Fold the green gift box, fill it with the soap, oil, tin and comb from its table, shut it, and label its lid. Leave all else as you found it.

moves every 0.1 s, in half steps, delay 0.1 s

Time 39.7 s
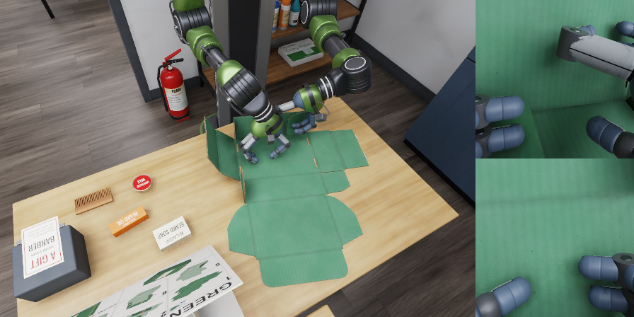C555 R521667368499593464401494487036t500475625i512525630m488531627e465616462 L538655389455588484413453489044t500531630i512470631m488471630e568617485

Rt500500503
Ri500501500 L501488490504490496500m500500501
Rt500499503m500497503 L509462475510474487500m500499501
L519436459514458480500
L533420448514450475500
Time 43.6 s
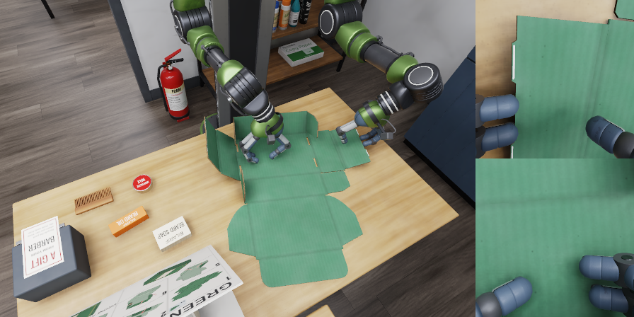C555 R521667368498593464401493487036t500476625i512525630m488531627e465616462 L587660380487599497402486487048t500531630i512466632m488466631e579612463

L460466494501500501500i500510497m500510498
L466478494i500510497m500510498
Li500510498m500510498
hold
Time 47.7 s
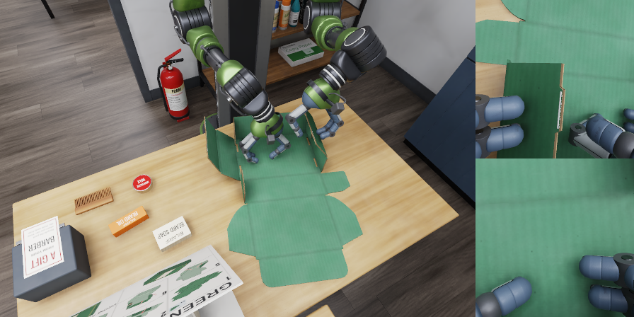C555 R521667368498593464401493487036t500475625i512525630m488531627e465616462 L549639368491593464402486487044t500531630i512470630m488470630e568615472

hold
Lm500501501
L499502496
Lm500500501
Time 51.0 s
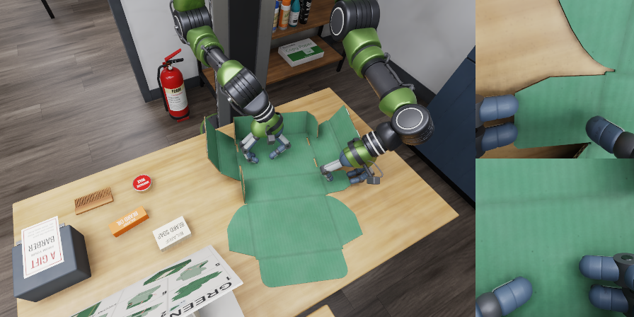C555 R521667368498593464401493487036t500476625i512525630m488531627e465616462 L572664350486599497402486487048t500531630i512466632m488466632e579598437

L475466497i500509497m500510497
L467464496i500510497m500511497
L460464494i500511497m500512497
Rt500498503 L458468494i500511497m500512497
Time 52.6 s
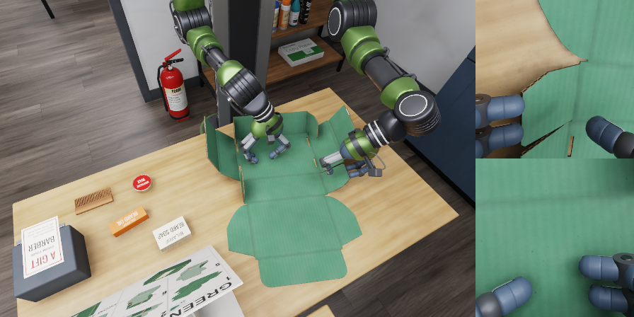C555 R521667368498593464401493487036t500476625i512525630m488531627e465616462 L571656350486599498402486488044t500531630i512470633m488470633e578599437

L518560501i500500498m500500499
L497546500m500500498
Rt500498503 L475524497
L458494497
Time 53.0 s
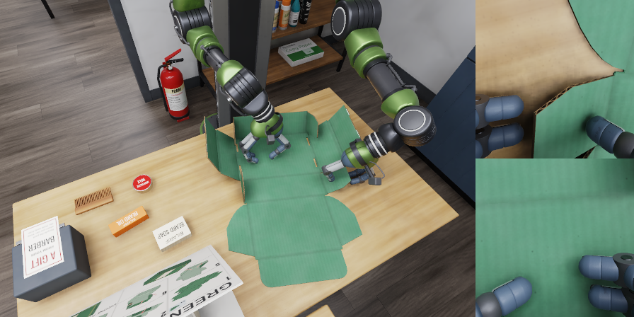C555 R521667368498593464401493487036t500476625i512525630m488531627e465616462 L573666350486599498402486487044t500531630i512470631m488470632e580597436

L449466500496500501500
L443448503493498504500
L439442501486498508500
L434452501483496514500
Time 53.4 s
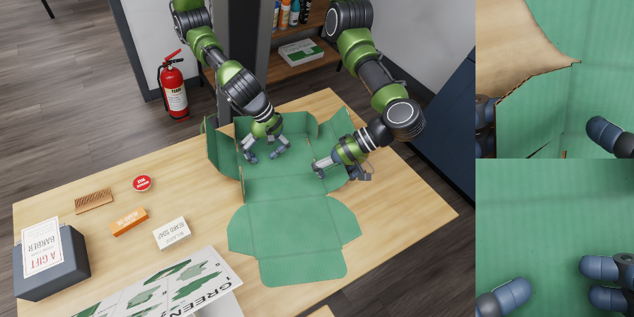C555 R521667368498593464401493487036t500475625i512525630m488530627e465616462 L565660350485599495402484487044t500531630i512470631m488470631e576600439

L426466500483496520500
L422486498484496524500
L421506494486498525500
L428526493490498521500
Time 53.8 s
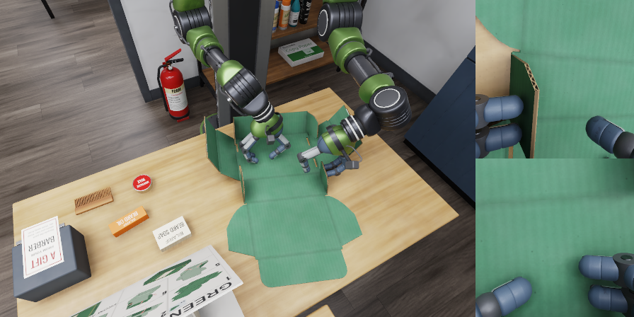C555 R521667368498593464401493487036t500475625i512525630m488530627e465616462 L552654350474595484405472487045t500531630i512469631m488469631e573604445

L438544491494500517500m500502499
L455546494
L475532494
Lm500501500
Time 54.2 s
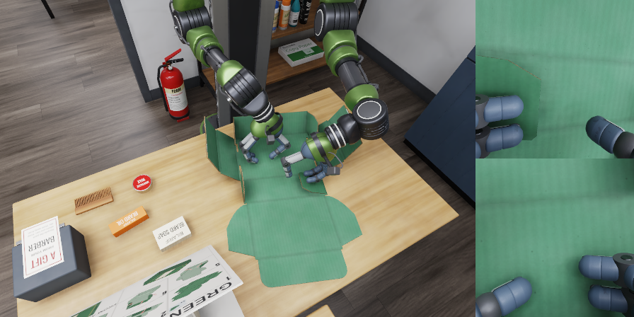C555 R521667367498593464401493487036t500475625i512525630m488530627e465616462 L542661349465592481408463489044t500531630i512469631m488470630e571605446

hold
hold
L514486494508502497500t500496500i500505500m500504501
L525472489517504492500t500495500
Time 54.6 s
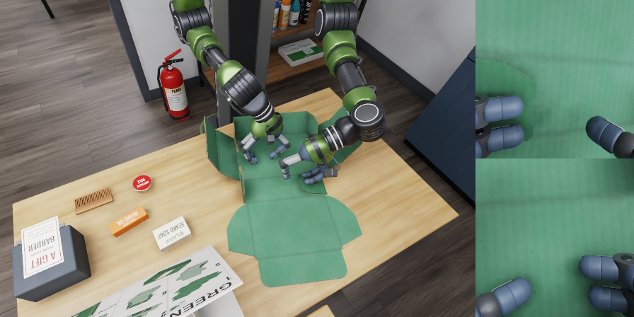C555 R521667368498593464401493487036t500475625i512525630m488530627e465616462 L541662349465592481408463489044t500531630i512469631m488471630e570605446

L535464485521506487500t500495500i500505500m500504501
L537468486521506485500t500495500i500505500m500505500
L535478490517504480500t500495500i500505500m500505500
L531488494511502475500t500495500i500505500m500505500
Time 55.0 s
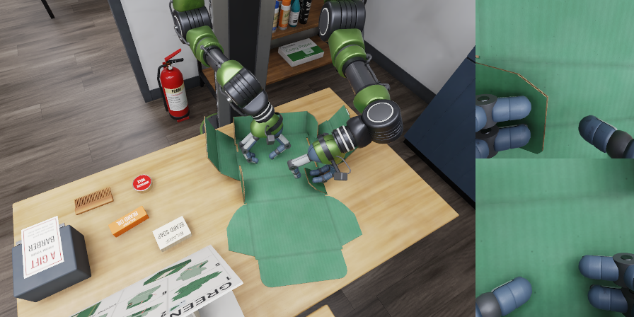C555 R521667367498593464401493487036t500475625i512525630m488530627e465616462 L547656347472596493405471488032t500525630i512475631m488476631e572600439

L527496499507500470500t500495500i500505500m500505500
L525500500504500470500t500495500i500505500m500505500
L524504501504500470500t500495500i500505500m500505500
L524504501504500470500t500495500i500505500m500505500
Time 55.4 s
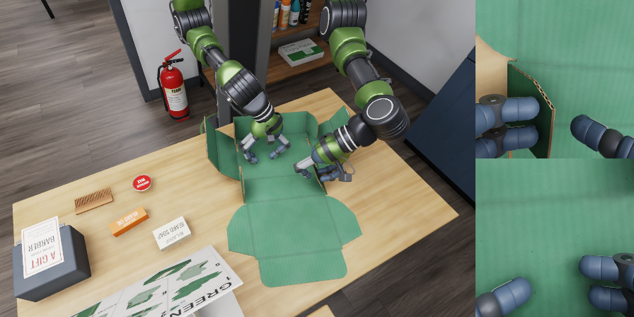C555 R521667367498593464401493487036t500475625i512525630m488530627e465616462 L553655347488599498402488487021t500519630i512481631m488482631e571598436

L524504501504500470500t500495500i500505500m500505500
L524504501504500470500t500495500i500505500m500505500
L524504501504500470500t500495500i500505500m500505500
L521504501504500470500t500495500i500505500m500505500
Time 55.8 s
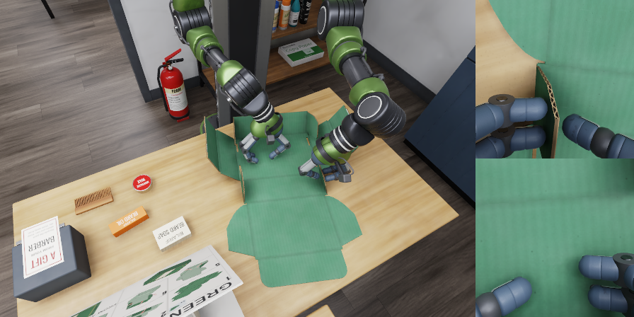C555 R521667367498593464401493487036t500475625i512525630m488530627e465616462 L557656347506600500401506487009t500513630i512487631m488487631e569597435

L516502501t500495500i500505500m500505500
L508502500501500490500t500495500i500505500m500505500
L501500499t500495500i500505500m500505500
Lt500496497i500503498m500503498
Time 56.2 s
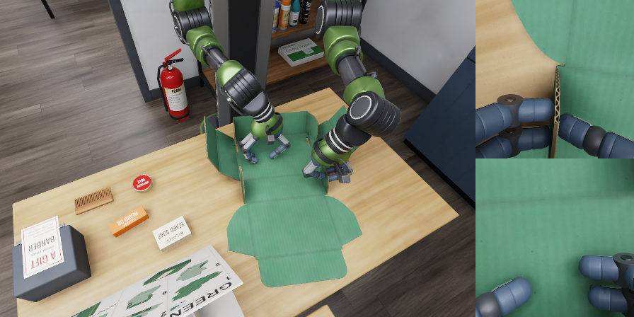C555 R521667367498593464401493487036t500475625i512525630m488530627e465616462 L560656347517599502402517487000t500509630i512492631m488492631e567597435

Lt500490491i500508494m500508494
Lt500483485i500513490m500513490
Lt500482485i500514490m500514490
Li500514491m500515491
hold
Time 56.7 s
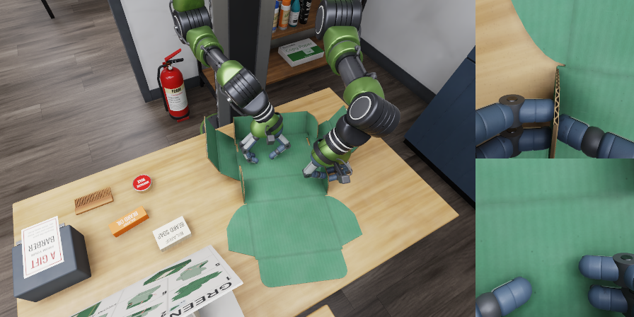C555 R521667367498593464401493487036t500475625i512525630m488530627e465616462 L560656347517599502402517487000t500507628i512493630m488492630e567597434

L497498500500500500500
R499500499500500500500
hold
hold
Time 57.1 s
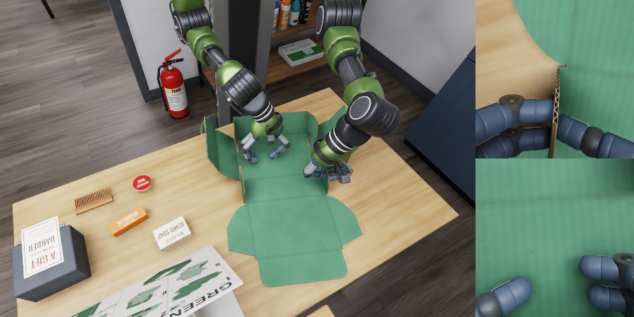C555 R521666368498594465401493487036t500475626i512525630m488529628e465616462 L561656347517598502402517487000t500507628i512493630m488492630e567597435

hold
hold
Rm500499501
R500498503t500499501
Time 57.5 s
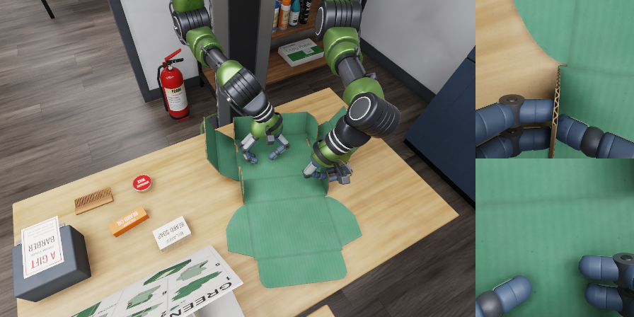C555 R520666367498593464401493487035t500475627i512525630m488529629e465617462 L560656347517598502402517487000t500507628i512493630m488492630e567597435

L499500501
hold
Rm500499500
Ri500501500 L499498501497500500500t500484488m500515490
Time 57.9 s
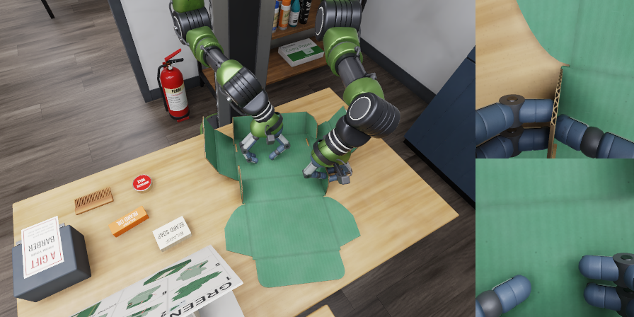C555 R521666367498593464401493487035t500474628i512525630m488528630e465617462 L560656347517599502402517487000t500506628i512493630m488492630e567597435

Rt500499500 L499494507480500497500
Rt500496501i500503500m500501500 L497488514458502494500
Rt500495502i500504501m500502501 L496486524441502491500
Rt500495502m500503501 L496482530434502490500
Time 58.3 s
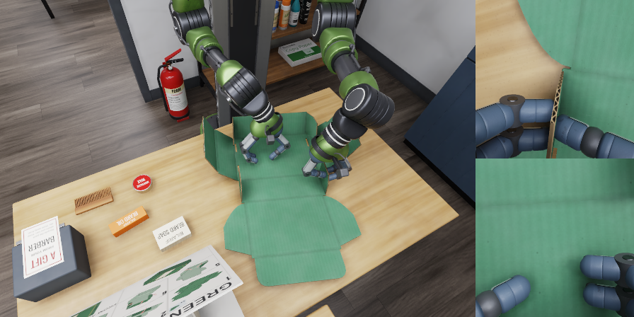C555 R521666367498593465401493487037t500473628i512527630m488528630e465616462 L560656348519597487403517486000t500506628i512493630m488493630e567602441

Rt500495502 L494484534432502488500
Rt500495501 L493488535431500487500
Rt500494502 L490496541431498484500i500515490
L489502545434492484500
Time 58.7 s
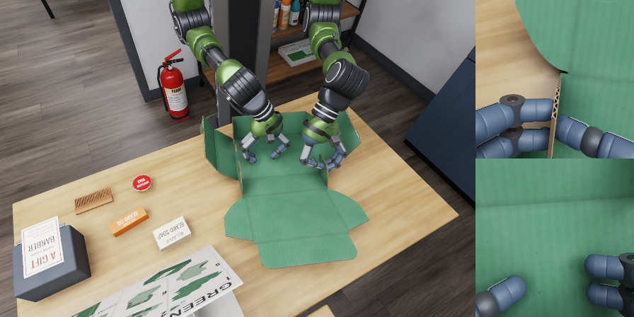C555 R521666367499593464401494487042t500471629i512529631m488530630e465616462 L559653352525583451404517479000t500506628i512493631m488492629e566614466

Rt500495502 L484510549448480484500
L480518551468468490500
L477526542493458504500
L476532532515454518500
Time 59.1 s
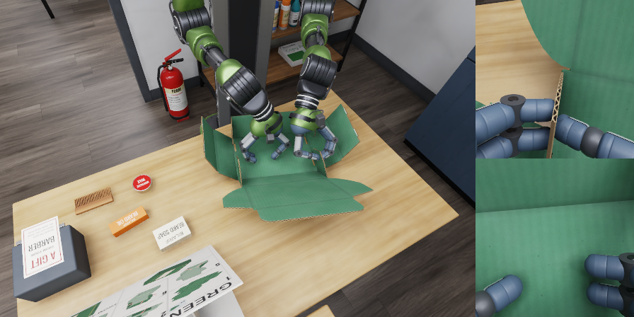C555 R520666367499593464401494487045t500468630i512529631m488530631e465616462 L557653359539564434409517462000t500506628i512493630m488492630e566618487

L480538525528454531500
Rt500498501 L482542524534458540500t500485489m500517488
L486546523532462547500
R500502500 L487548521528468548500t500486491m500519485
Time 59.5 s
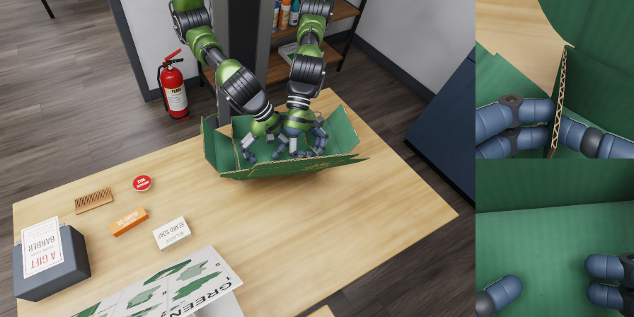C555 R520666367499593464401494487045t500468630i512529631m488530631e465616462 L554657364541579455419509442000t500506626i512492630m488490632e565617484

R497488503503506492500 L493538516520478537500
R493470504506512480500t500499501 L497528508t500487493i500517490
R490428504509520466500t500501500
R486392503510522456500t500502499
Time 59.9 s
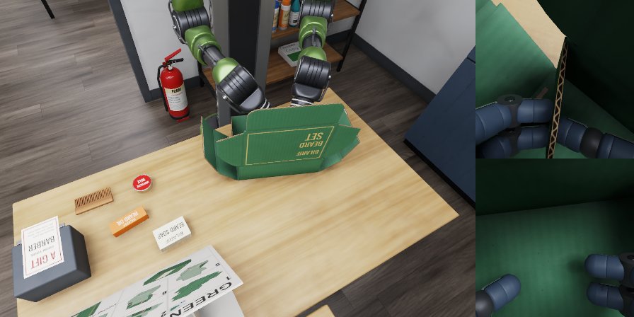C555 R520663368504594466400501491046t500466630i512529631m488530631e464617463 L552661366531589467426501433000t500505626i512491629m488491632e564617481

R473388493504504448500t500502499
R462408481497484443500
R458450474492472449500
R462490473492472460500
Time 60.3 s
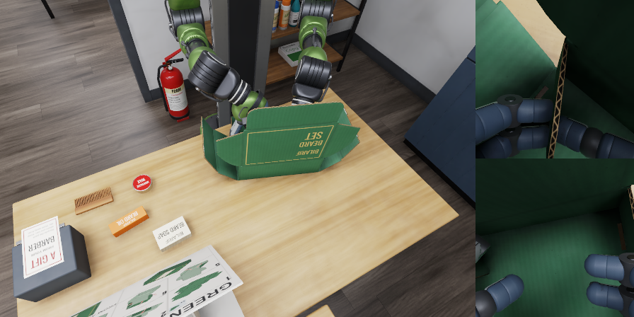C555 R516645366532589469405531492044t500469630i512529631m488530631e461617465 L552661367530590467426500432000t500505626i512492629m488491632e564617481

R476520479493480476500 Lt500488494m500519485
R489532486
R499528493
hold
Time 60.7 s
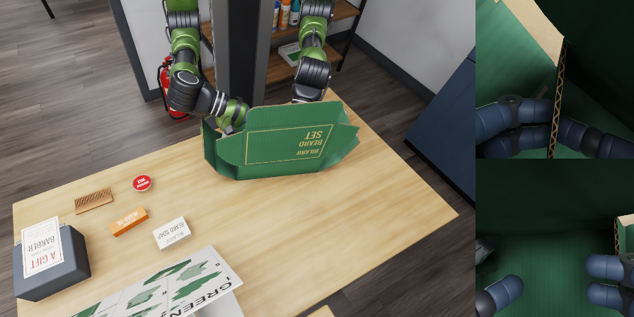C555 R512648363548582470412544480044t500469630i512529631m488529630e460617461 L552661367530590468426501432000t500506627i512492629m488492631e565617481

hold
Li500516491m500519484
hold
Rm500504503
L504506504500512500500t500493497i500509496m500511492
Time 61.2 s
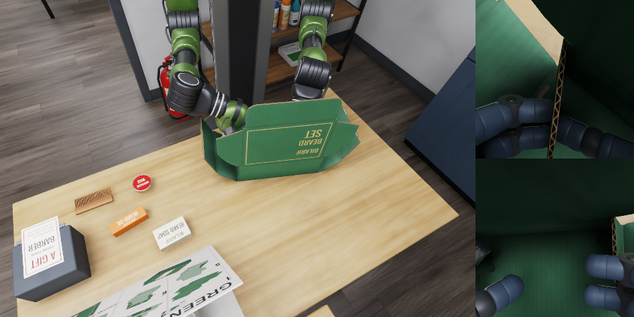C555 R512648362547583470412543480043t500469630i512529631m488527629e460617461 L552661367530590467426500433000t500506627i512492630m488492631e565617481

Rm500505504 L511500511497536497500t500499500i500501500m500501500
L521496518496558496500t500501500i500499500m500499500
Rm500506504 L530494518496574499500t500503500i500497500m500498500
L532490516497580500500t500504499i500497499m500497499
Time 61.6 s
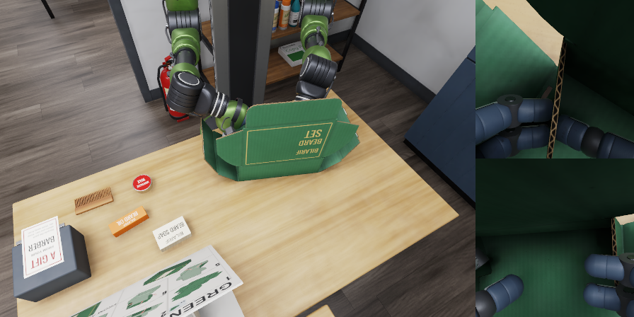C555 R512648362547583470412543480043t500469630i512529631m488528630e460617461 L554661368526588461416501446000t500507628i512491630m488490633e566617484

Rm500506503 L532484513500580503500t500508500i500493500m500493499
Rm500506503 L525470514503564503500t500518501i500485501m500485499
Rm500507503 L511448520506534503500t500524501i500482501m500482499
L499428524507506501500t500524500
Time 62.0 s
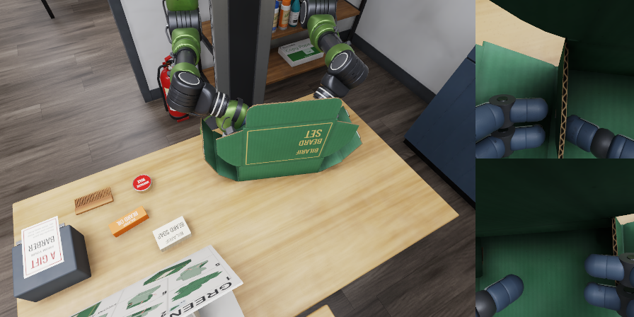C555 R512648362547583470412543480043t500469630i512529631m488528630e460617461 L558658371505588453401500489015t500516628i512484630m488484631e568617484

R501510501 L490416527510490501500t500510501
L482420532514484511500t500500501
Rm500507503 L470434538520484534500t500495501
L460452542524484555500
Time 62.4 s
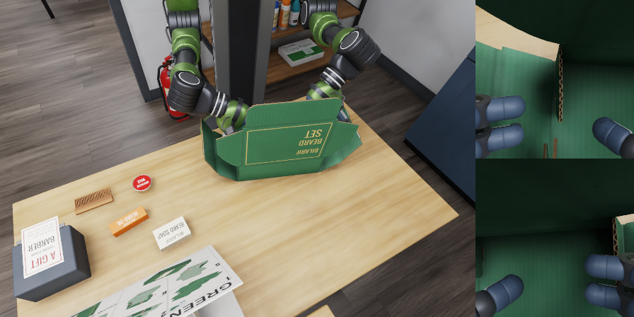C555 R512648362547583470412543480043t500469630i512529631m488529630e460617461 L557645375503591458401498489047t500535629i512471631m488470631e568617483

Rm500508504 L456470544527486569500
L460492539525490568500
L473516527520492554500
Rm500508503 L486532508513496533500
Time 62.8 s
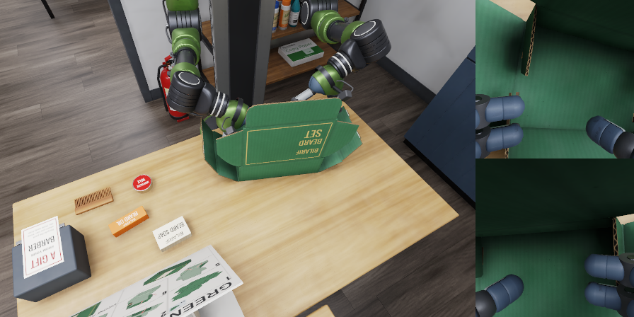C555 R512648363547583470412543480044t500469630i512529631m488529631e460617461 L550639383473592471409466478044t500531630i512470631m488470631e568617485

L494536486
L499530467
L500526460
L499526462500500500500
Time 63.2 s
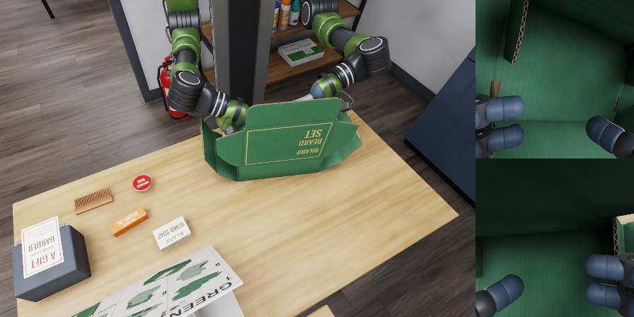C555 R512648363547583470412542480044t500469630i512529631m488529631e460617461 L548644382460588475415455474043t500531630i512470631m488471630e569617483

L499526465
L499526467m500497502
Rm500509502 L497528472
L497528480m500496502
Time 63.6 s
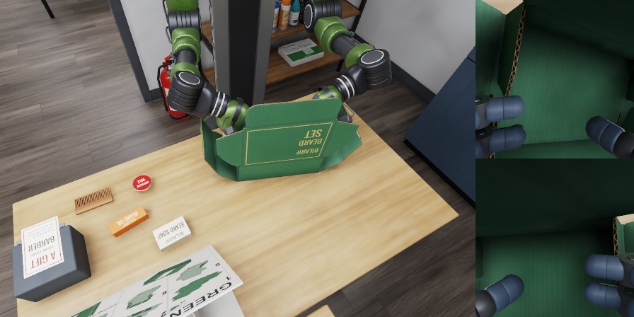C555 R512648362547583470412542480044t500469630i512529631m488529631e460617461 L548648375460589476415455474043t500531630i512470631m488472630e570616477

L497532489
L499530496m500496502
L497530497
L497528497500500503500i500496503m500493504
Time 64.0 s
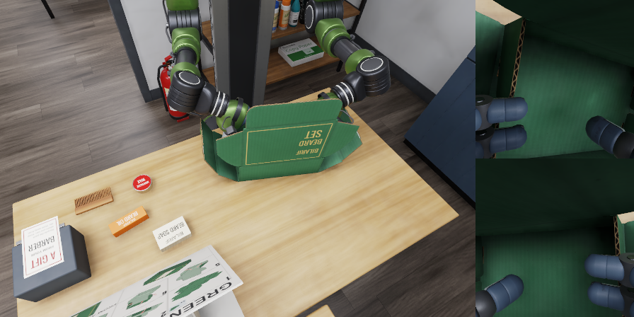C555 R512648363547583470412543480045t500469630i512529631m488532631e460616461 L548650373461589475415455474041t500531630i512473629m488473629e570616475

Rm500505503 Li500495503
Li500494504m500491505
Rm500504503 Li500493504m500490505
R500508497m500504502 Li500492505m500489506
R494482503m500504502 Li500491505
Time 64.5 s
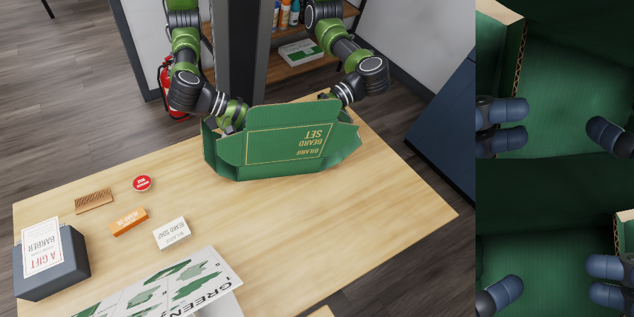C555 R512648363547583470412543480045t500469630i512529631m488532631e460617461 L548651373462589475414456473040t500531630i512474628m488474628e570616475

R487450510503496497500m500504502 Li500490505m500488506
R458422514508498497500m500501500 Li500489506
R424412517517502497500m500496498 Li500488506m500488505
R391426510521504493500 Li500487506
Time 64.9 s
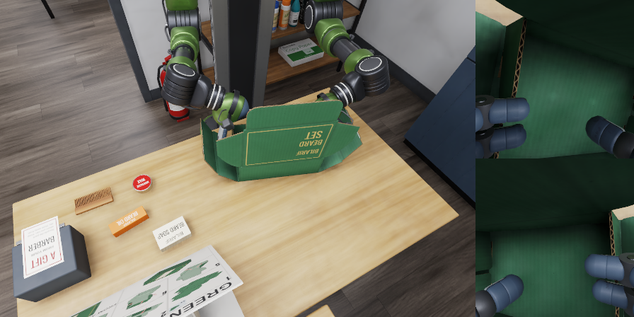C555 R509641365548583472413544480047t500469630i512529631m488535633e459617461 L548650372463589475414457473041t500531630i512474628m488472630e570616475

R371448498521502487500m500496498 Li500487507m500488505
R357474484518500482500 Li500486507m500487505
R354498473514498477500 Li500486507
R366536467513496473500 Li500485507
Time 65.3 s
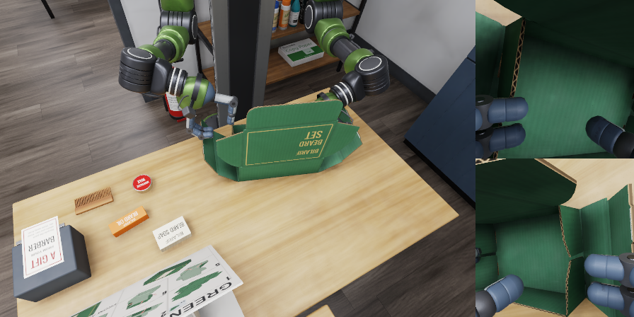C555 R488630366554582480416552487044t500469630i512529631m488531631e455616456 L548650372463589475414456473042t500531630i512473629m488471631e570616475

R386570467513494470500
R419596473510496473500 Li500484507
R453606479509498480500
R497598489503500489500 Li500484507m500488503
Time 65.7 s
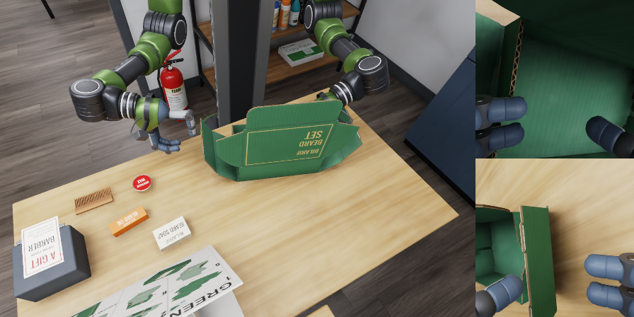C555 R468640361568573488426567489044t500469630i512529631m488530630e447612446 L547650372463589475414457473043t500531630i512472630m488471632e570616475

R531578497501500493500 Li500483507
R564548504499502496500
R581522507499504496500 Li500482507
R592504507497506494500
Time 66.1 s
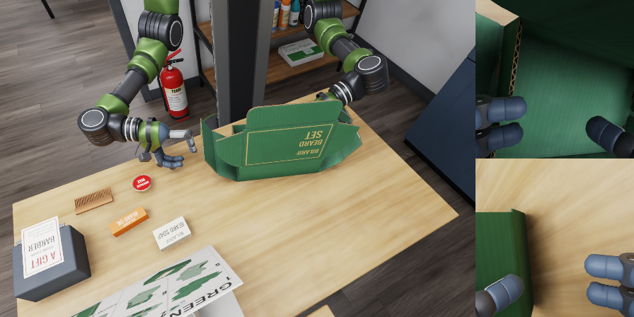C555 R470654360573568489431572489044t500469630i512529631m488530630e446611443 L547650372463589475414457473043t500531630i512472630m488470632e570616475

R593494509494508491500 Lm500489502
R593488509493510487500 Li500481506
R590486509492514486500
R586484507489516486500 Li500480506m500490502
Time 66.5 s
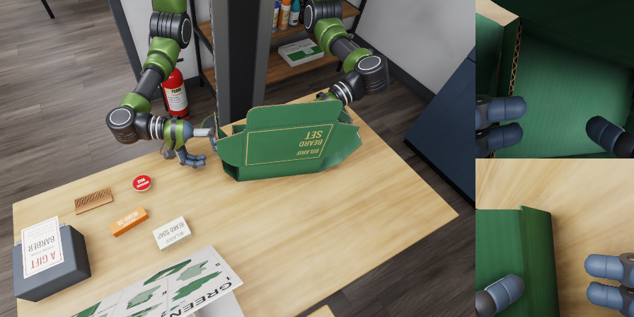C555 R486653362575564484434575490044t500469629i512529631m488530630e452614451 L547650372463589475414457473043t500531630i512472630m488470631e570616475

R581486507487516490500 Li500481507
R569490504484516501500 Li500481507
R558498502483516514500
R542506500480514528500 Li500481507m500492502
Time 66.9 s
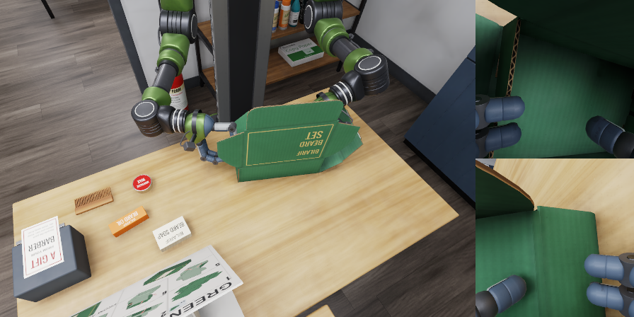C555 R499650363577558472438578490042t500471628i512529631m488530630e456616460 L547650372463589474414457473045t500531630i512471630m488468631e570616475

R528514497480512540500t500498502
R518518496480510545500t500498502 Lm500493502
R514522494481510547500 Li500480507
R511522494483510545500 Lm500494502
